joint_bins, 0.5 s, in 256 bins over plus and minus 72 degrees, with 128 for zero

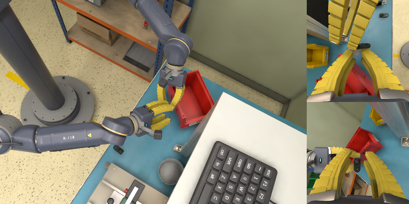R joints 49 24 -46 71 -108 45 13, 805 -73 178, 53 74 -41, 11 -55 -83, 37. L joints 69 9 -70 47 -110 70 -83, 793 -34 141, 17 -58 -80, -98 -3 -18, 16. Camera 832 -434 1012, -10 41 -91, 91 40 8

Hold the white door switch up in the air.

128 128 128 128 127 126 126 84 129 126 127 125 128 130 128 1
